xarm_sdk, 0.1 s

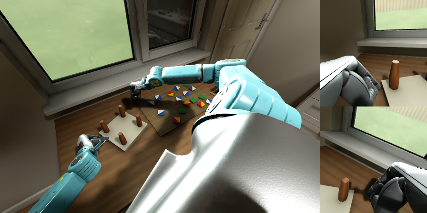R 507 -416 899, 17 35 -92, 94 -35 4, 0, tips 21 44 80, 18 46 124, 6 44 74. L 510 -167 846, 20 -61 -76, -98 -18 -11, 0, tips 21 -44 80, 18 -47 124, 6 -43 74. Base. Head -57 47. Camera 104 -67 1383, 37 -58 -73, -84 -54 0
right.set_servo_cartesian([507.1, -416.3, 899.5, 177.6, -22.4, 70.5])
right.set_gripper_position(0)
right.move_thumb(20.9, 43.8, 80.4)
right.move_index(17.8, 46.0, 124.0)
right.move_middle(6.1, 43.6, 74.2)
left.set_servo_cartesian([509.5, -167.3, 845.8, -172.1, -39.5, -84.5])
left.set_gripper_position(0)
left.move_thumb(20.9, -44.2, 80.4)
left.move_index(17.6, -47.2, 124.3)
left.move_middle(6.2, -43.3, 74.2)
base.move(0.0, 0.0, 0.0)
head.move(-57.5, 46.6)

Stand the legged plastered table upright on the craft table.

right.set_servo_cartesian([516.2, -421.7, 871.2, 175.4, -29.6, 76.6])
right.move_thumb(21.2, 44.3, 80.9)
right.move_index(17.4, 47.6, 124.1)
right.move_middle(6.0, 43.9, 74.0)
left.set_servo_cartesian([513.3, -159.3, 837.9, -173.7, -34.5, -82.0])
left.move_thumb(21.5, -44.7, 80.7)
left.move_index(17.1, -49.2, 125.3)
base.move(-0.1, -0.1, 0.0)
